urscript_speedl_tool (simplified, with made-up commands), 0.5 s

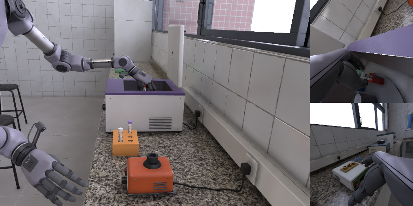R -193 401 581, 76 63 17, 43 -28 -86, 96, tips 15 -12 123, 26 105 124, 5 106 125, -16 106 122, -40 102 103. L -27 373 1385, 22 95 20, -91 12 40, 27, tips 14 -25 125, 22 -68 126, 5 -67 125, -11 -41 61, -27 -37 56. Base. Camera 1391, 1 29 96, 100 -4 0

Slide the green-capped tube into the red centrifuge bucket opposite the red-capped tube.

right: speedl(in_tool([0.000, 0.000, 0.000, 0.00, 0.00, 0.00]), a=5)
right: rq_move(0)
right: set_thumb([0.000, 0.000, 0.000])
right: set_index([0.000, 0.000, 0.000])
right: set_middle([0.000, 0.000, 0.000])
right: set_ring([0.000, 0.000, 0.000])
right: set_little([0.000, 0.000, 0.000])
left: speedl(in_tool([-0.013, -0.004, -0.045, 0.00, 0.00, 0.00]), a=5)
left: rq_move(183)
left: set_thumb([0.000, 0.000, 0.000])
left: set_index([0.000, 0.000, 0.000])
left: set_middle([0.000, 0.000, 0.000])
left: set_ring([0.001, 0.001, 0.005])
left: set_little([0.000, -0.002, 0.003])
set_base([0.000, 0.000, 0.000])
